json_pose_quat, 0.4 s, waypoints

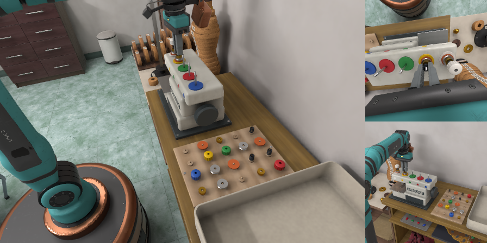R 620 12 210, 0 0 -100, 12 99 0, 12. Camera 300 -634 530, 32 67 -67, 87 -49 -8
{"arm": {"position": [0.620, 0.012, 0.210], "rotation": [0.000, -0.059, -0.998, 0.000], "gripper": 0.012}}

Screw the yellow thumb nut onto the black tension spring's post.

{"arm": {"position": [0.620, 0.012, 0.212], "gripper": 0.027}}
